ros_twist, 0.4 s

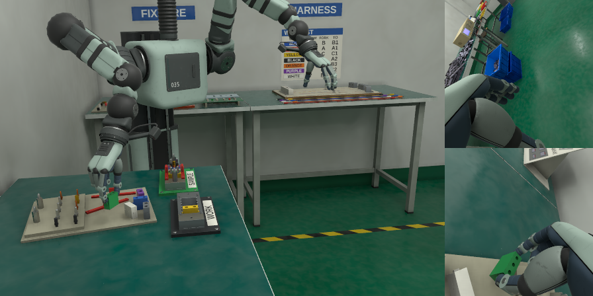R 496 -477 74, 0 0 -100, 48 -88 -1, 18, tips 13 17 105, 12 59 106, 5 37 55, -8 35 50. L 481 289 236, 0 0 -100, -100 0 0, 81, tips 13 10 103, 18 -89 104, 3 -89 105, -11 -90 102. Base. Camera 1299 -836 416, -73 63 -27, 66 75 -3

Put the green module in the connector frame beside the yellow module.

right_twist: {linear: {x: 0.071, y: 0.094, z: 0.012}, angular: {x: 0.01, y: -0.01, z: 1.40}}
right_gripper: {position: 0.004}
right_thumb: {thumb_x: 0.000, thumb_y: 0.000, thumb_z: 0.000}
right_index: {index_x: 0.000, index_y: 0.000, index_z: 0.000}
right_middle: {middle_x: 0.000, middle_y: 0.000, middle_z: 0.000}
right_ring: {ring_x: 0.000, ring_y: 0.000, ring_z: 0.000}
left_twist: {linear: {x: 0.000, y: -0.001, z: 0.000}, angular: {x: 0.00, y: 0.00, z: 0.00}}
left_gripper: {position: 0.081}
left_thumb: {thumb_x: 0.000, thumb_y: 0.000, thumb_z: 0.000}
left_index: {index_x: 0.000, index_y: 0.000, index_z: 0.000}
left_middle: {middle_x: 0.000, middle_y: 0.000, middle_z: 0.000}
left_ring: {ring_x: 0.000, ring_y: 0.000, ring_z: 0.000}
cmd_vel: {linear: {x: 0.000, y: 0.000}, angular: {z: 0.000}}
